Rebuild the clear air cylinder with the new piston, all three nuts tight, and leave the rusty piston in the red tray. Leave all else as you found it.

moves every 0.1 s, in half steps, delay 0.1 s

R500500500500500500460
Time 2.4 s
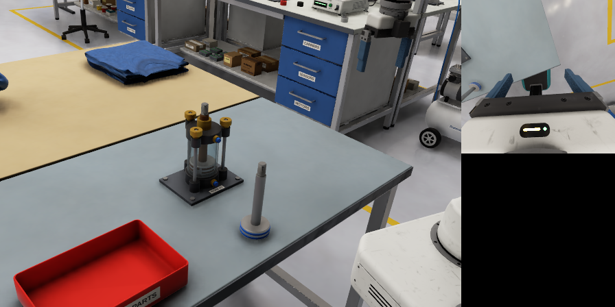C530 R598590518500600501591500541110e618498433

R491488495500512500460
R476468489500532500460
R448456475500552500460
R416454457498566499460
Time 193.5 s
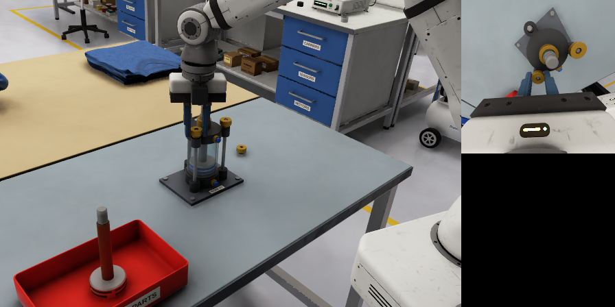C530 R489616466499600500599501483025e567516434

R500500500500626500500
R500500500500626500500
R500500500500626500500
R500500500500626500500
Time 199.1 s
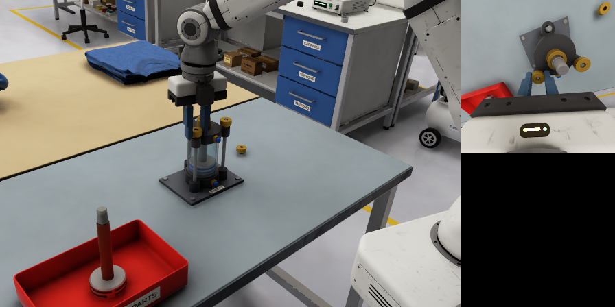C530 R489616466500600500596501528025e567516434

R500498500501604498500
R500500500500592500500
R501500498500586500500
R500500500500586500500
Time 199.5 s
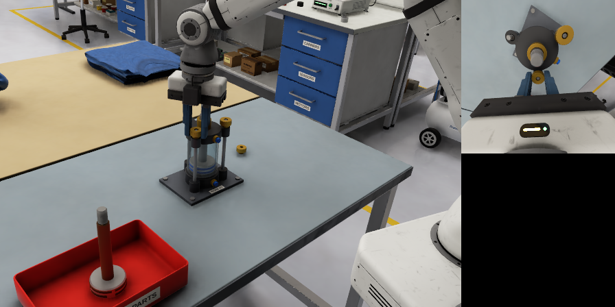C530 R489616466500600500593500462025e567517434

R500500500500588500500
R500500500500586500500
R500500500500586500500
R500500500501586498500
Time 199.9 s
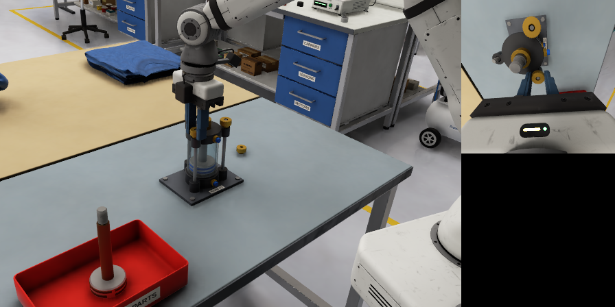C530 R489616466500600500548500412026e567517434

R500500500501588498500
R500500500500568500500
R500500500500536500500
hold
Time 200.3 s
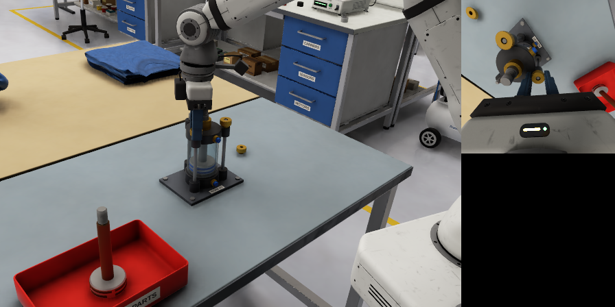C530 R489616466500600500513500401025e567517434

hold
hold
R500498500500502500510
hold
hold
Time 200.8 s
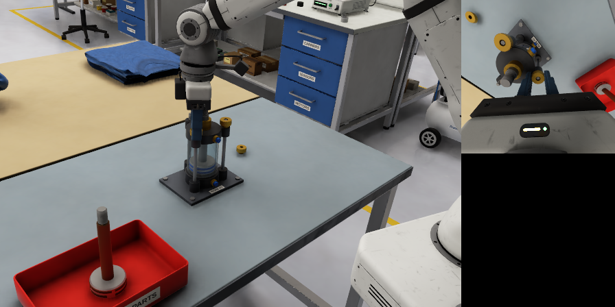C530 R489616466500600500512500401035e567517434

R500500500
R500486500
R500460500
R504424505500484500503
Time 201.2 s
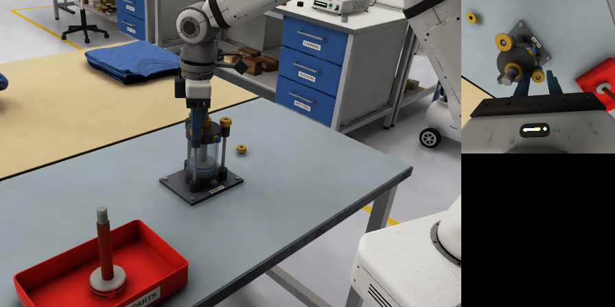C530 R489612466500600500512500401035e568516434

R510398515500458500500
R518398533500436500500
R530422552500424500500
R543460575500418500500
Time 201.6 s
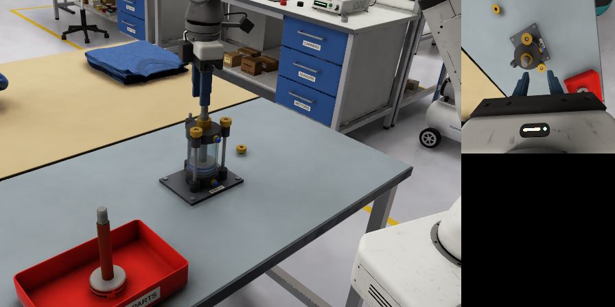C530 R493593472500600500550500413038e574511434

R553498592500416500500
R557532602500416500500
R556560601498416499500
R552580594500416500500
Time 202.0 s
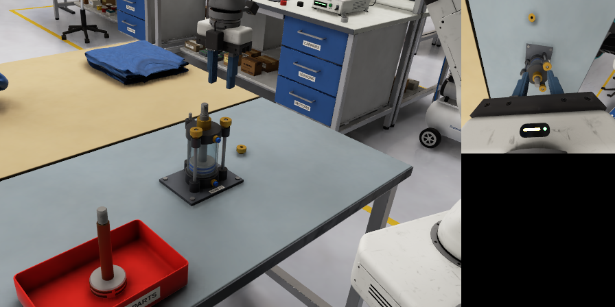C530 R504598492500600500590500456038e578512442

R548594585500416500500
R544602576502416501500
R539610566502416501500
R533616556500416500500
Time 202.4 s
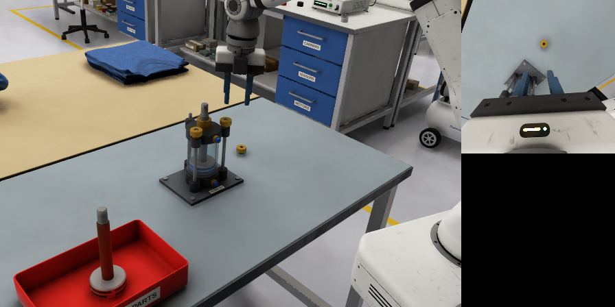C530 R514622510499600499598501522038e576519453

R525622544500416500500
R517612530502422501500
R511590518502436501500
R503556506502456501500
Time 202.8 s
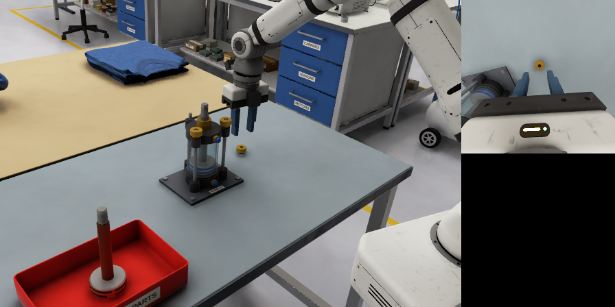C530 R517641516500600499577501564038e571528463

R502526501
R500506500500494500500
hold
hold
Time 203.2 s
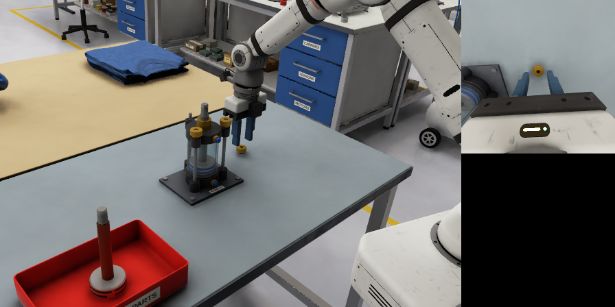C530 R517645516500600499571501571038e570530464

hold
R500514500
R500530500503500499500
R500536500
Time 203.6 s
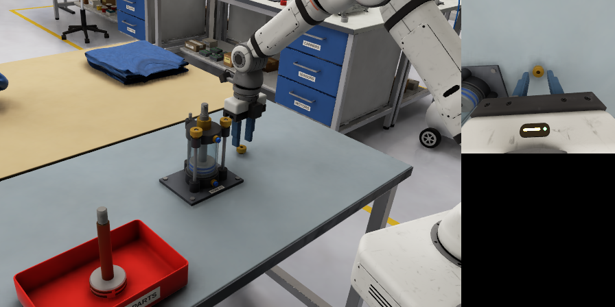C530 R517648516500600500571500571038e569531465

R501528498500500500500
R501516498
R500508500
R500504500
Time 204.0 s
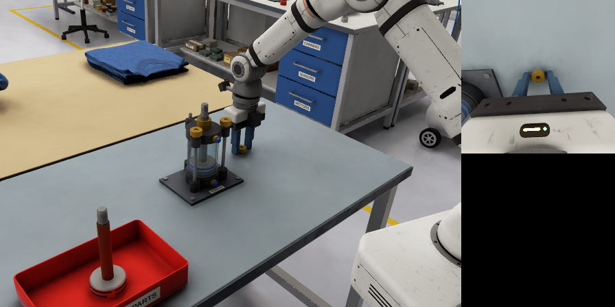C530 R517652516500600500571500571038e568533466

hold
R500500500500500500462
hold
hold
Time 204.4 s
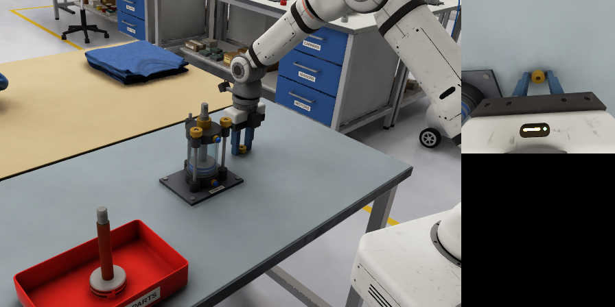C530 R517652516500600500571500571029e568533466

hold
hold
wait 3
R501474498500496500500
R499444497500484500500
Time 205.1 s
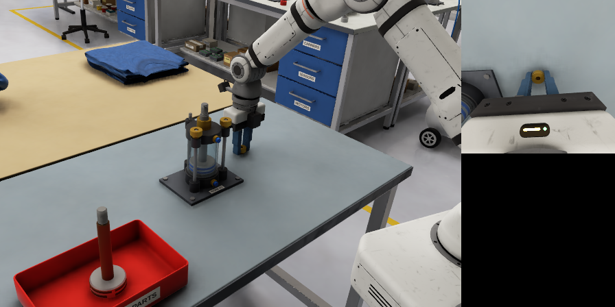C530 R517652516500600500571500571025e568533465

R492414491500450500500
R481400485500414500500
R472396477500392500500
R467398472500386500500
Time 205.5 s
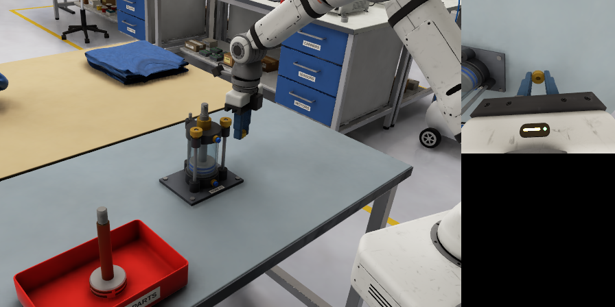C530 R514632513500600500525500597025e572524458

R462402465500384500500
R457406462500382500500
R453410457498382499500
R450414455498382499500
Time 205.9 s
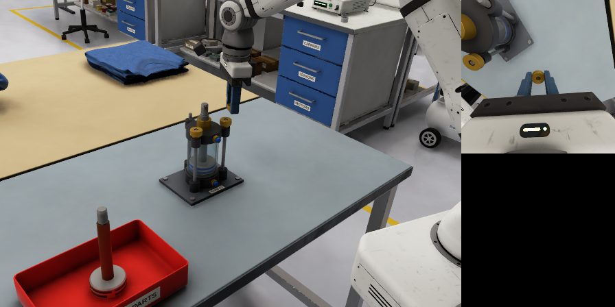C530 R507614506500600501453499588025e573519451

R443420451499384502500
R440428448499384502500
R438450444500382500500
R438478447500382500500
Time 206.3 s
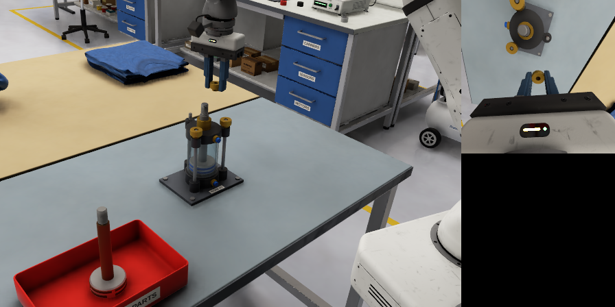C530 R495598496500600500403500525025e570519445

R450518455500382500500
R463550468499386502500
R479568481497402501500
R489562491499424502500
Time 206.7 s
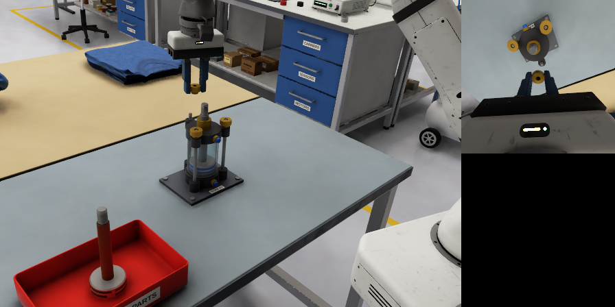C530 R485604487500600500416500446025e563522444

R499538497500456500500
R503512499
hold
hold
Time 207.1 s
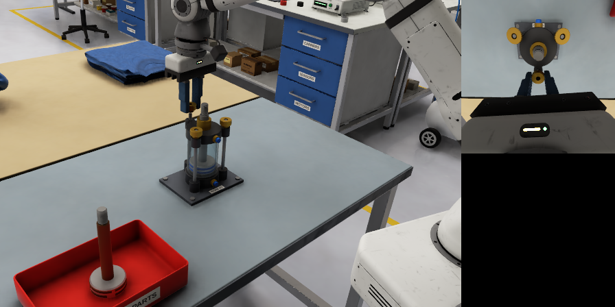C530 R485610487500600500434500425025e562524444

R500510500
R500518500
R500522500
R500518500
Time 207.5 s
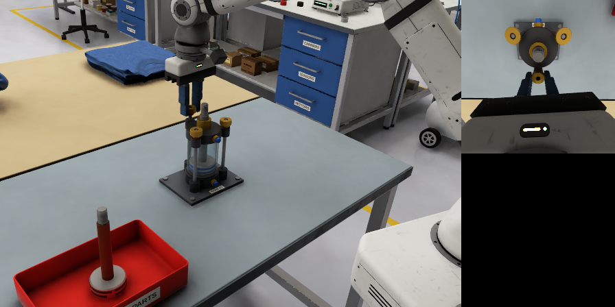C530 R485613487500600500433500425025e562524444

hold
R500502500
hold
hold
R500502500500550500500
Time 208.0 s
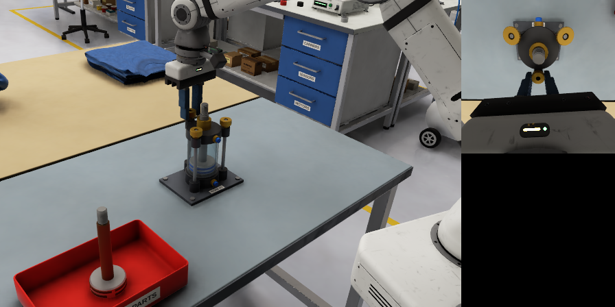C530 R485615487500600500433500425025e561525445

R500502500500600500500
R500502500500624500500
R500502500502626501500
R500502500502628501500
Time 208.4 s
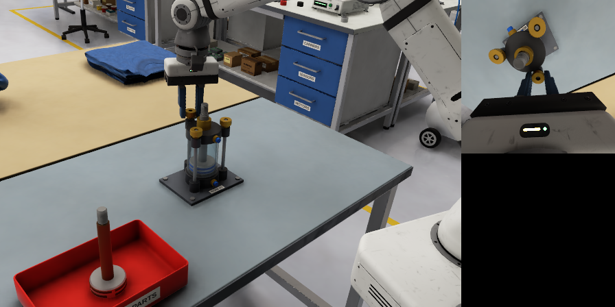C530 R485615487500600500400500493025e561525445

R500502500500628500500
R500502500500628500500
R500502500500628500500
R500502500500628500500
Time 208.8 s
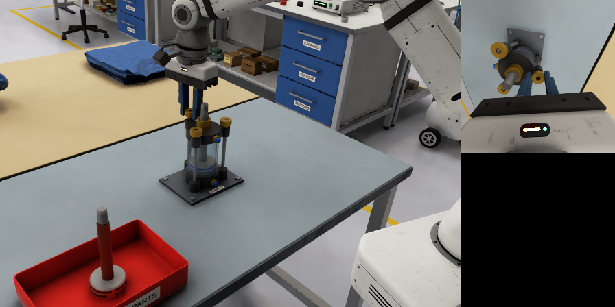C530 R485615487500600500433500574025e562525445

R500502500500626500500
R500502500500626500500
R499502502500628500500
R499502502500628500500
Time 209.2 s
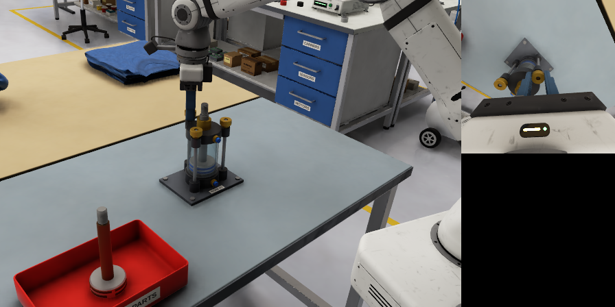C530 R485615487499600500516500599025e562525445

R499502502500628500500
R499502502501628498500
R499502502501628498500
R499502502500628500500
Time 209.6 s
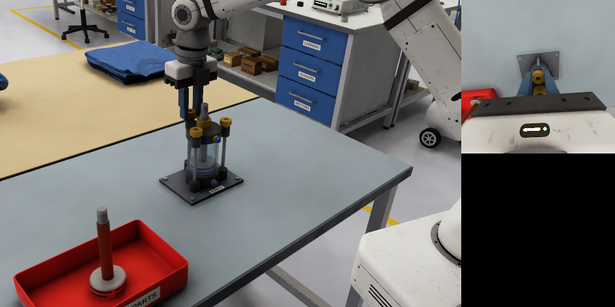C530 R485615487500600500587500549025e561525445

R499502502500628500500
R500502500500628500500
R500502500500628500500
R500502500501626498500
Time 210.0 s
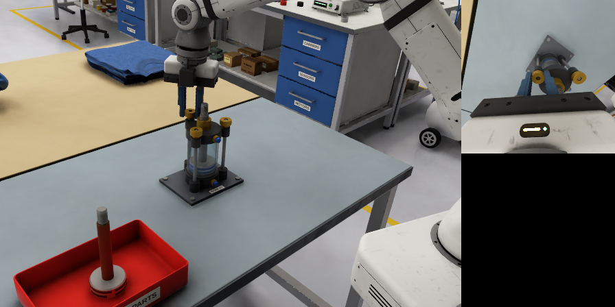C530 R485615487499600500592501461025e562525445

R502502501501626498500
R500502500500626500500
R500502500500628500500
R500502500500628500500
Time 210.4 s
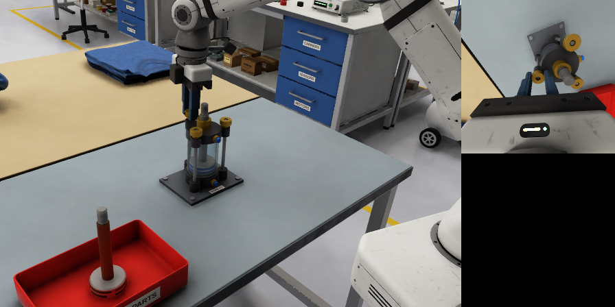C530 R485615487500600500527500404025e561525445

R500502500500618500510
R500502500500576500507
R500502500500532500500
hold
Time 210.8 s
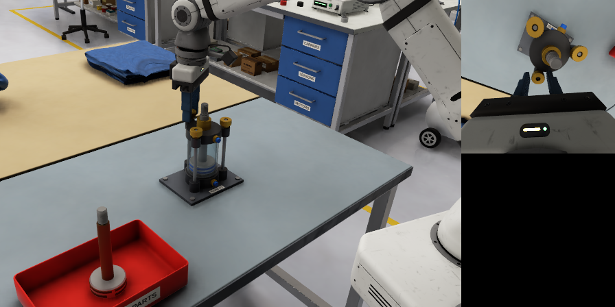C530 R485615487500600500471500404032e561525445

R500498500500492500500
R500498500500448500500
R500498500500404500500
R500498500500380500500
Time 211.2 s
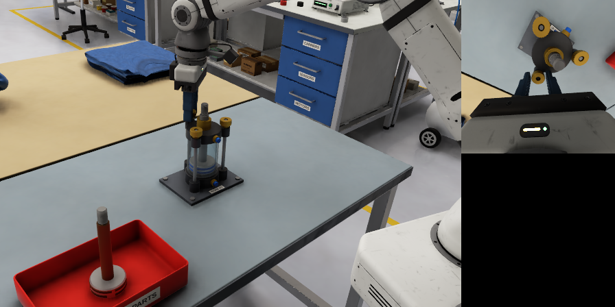C530 R485615487500600500504500400032e561525445

R500498500500374500500
R500498500500372500500
R500498500500374500500
R500500500500374500500
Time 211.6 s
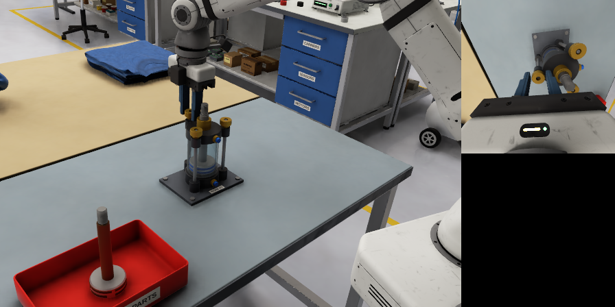C530 R485615487500600500581501441032e561525444

R500500500498374499500
R501500498498374499500
R500500500500374500500
R500500500500374500500
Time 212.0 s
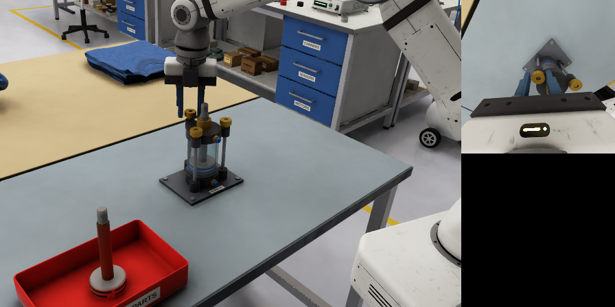C530 R485615487500600500596500527032e561525445

R500498500500374500500
R500500500500374500500
R503500499500374500500
R501500498500374500500
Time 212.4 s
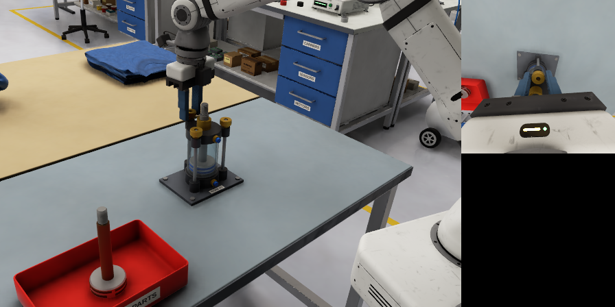C530 R485615487500600500539500592032e562525444

R500500500500374500500
R500500500500374500500
R500500500500374500500
R500498500500374500500
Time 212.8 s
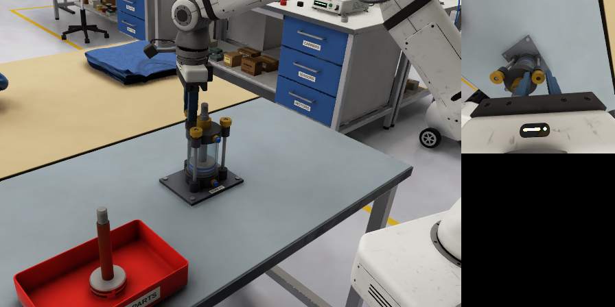C530 R485615487499600500452499588032e562524444

R500498500500374500500
R500500500500374500500
R500500500500374500500
R500500500500374500500
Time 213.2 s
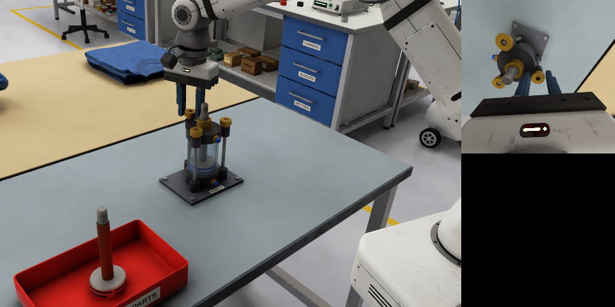C530 R485615487500600500401500517032e561525445

R500498500500374500500
R500500500500374500500
R500500500500382500468
R500500500500424500500
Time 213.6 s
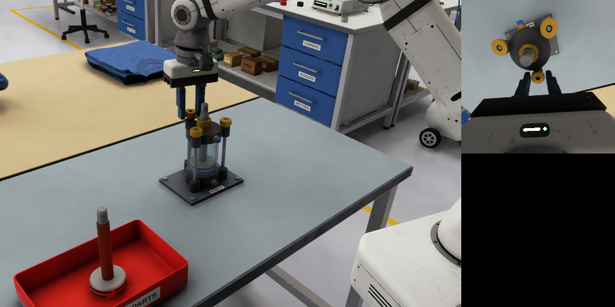C530 R485615487500600500424500435032e561525445

hold
R501498498500496500500
hold
hold
R501500498500508500500
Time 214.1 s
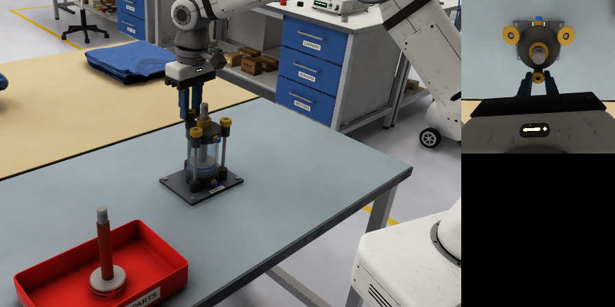C530 R485615487500600500434500425025e561525444

R501500498500550500500
R501500498500596500500
R501500498500622500500
R501500498500626500500
